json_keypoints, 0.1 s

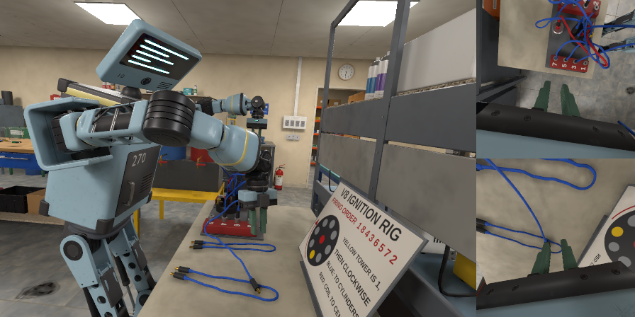R 540 -188 131, 8 -15 -99, 89 46 1, 21. L 516 401 351, -1 -26 -96, -100 7 -1, 21. Base. Camera 512 -855 455, -7 98 -16, 100 8 5
{"right": {"points": [530.1, -170.1, 249.6, 521.8, -197.5, 131.2, 558.5, -178.4, 131.5]}, "left": {"points": [517.5, 433.0, 466.3, 495.8, 402.7, 350.4, 537.0, 399.9, 350.8]}, "base": [0.0, 0.0, 0.000]}

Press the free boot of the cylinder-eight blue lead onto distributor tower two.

{"right": {"points": [517.3, -168.0, 234.4, 517.9, -211.9, 120.8, 554.3, -192.3, 120.9]}, "left": {"points": [517.5, 432.9, 466.2, 495.9, 402.6, 350.3, 537.1, 399.8, 350.7]}, "base": [0.1, 0.1, 0.000]}
